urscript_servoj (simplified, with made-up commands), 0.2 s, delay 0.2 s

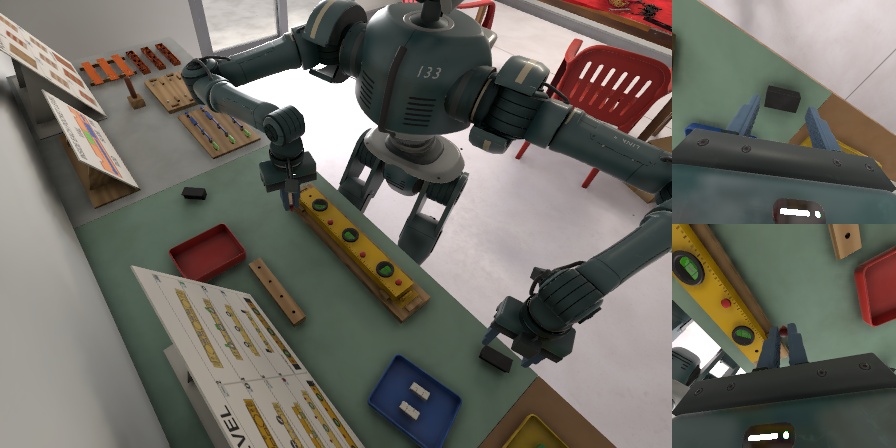R joints 76 36 -78 121 -99 98 23, 360 -98 94, 1 2 -100, 87 -49 0, 12. L joints 109 86 -120 111 -93 80 29, 364 433 62, 0 0 -100, -7 100 0, 63. Torso joints 366. Base. Camera 763 296 707, -53 -35 -77, -59 80 5
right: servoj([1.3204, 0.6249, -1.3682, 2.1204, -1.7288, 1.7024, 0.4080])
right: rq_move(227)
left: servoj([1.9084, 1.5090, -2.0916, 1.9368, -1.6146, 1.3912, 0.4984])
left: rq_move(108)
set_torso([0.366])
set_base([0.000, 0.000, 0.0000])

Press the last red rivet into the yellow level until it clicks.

right: servoj([1.2574, 0.6877, -1.3977, 2.3922, -1.7625, 1.7106, 0.6149])
right: rq_move(241)
left: servoj([1.9081, 1.5078, -2.0919, 1.9361, -1.6150, 1.3909, 0.4989])
set_base([0.000, 0.000, 0.0001])
